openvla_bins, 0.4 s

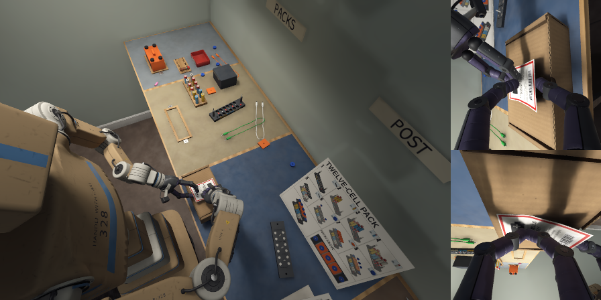R -70 172 975, -29 -3 96, -88 41 -26, 0, tips 0 -5 145, 0 5 145. L -134 180 945, 78 39 50, -62 62 49, 22, tips 0 21 147, 0 -17 146. Base. Camera 1869, 3 -50 -86

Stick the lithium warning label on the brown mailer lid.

127 128 128 128 128 128 0 128 128 128 128 128 128 123 129 126 128 128 128 41 128 126 128 128 128 128 128 128 128
